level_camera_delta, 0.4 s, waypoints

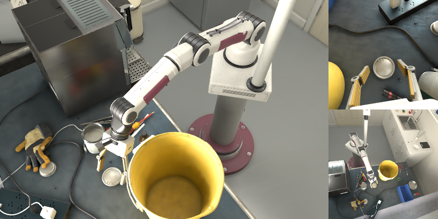R -197 1084 475, -23 89 -40, -86 0 51, 94. Camera 1112, 0 82 58, 100 0 0

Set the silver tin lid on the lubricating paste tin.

R499507499500500500500
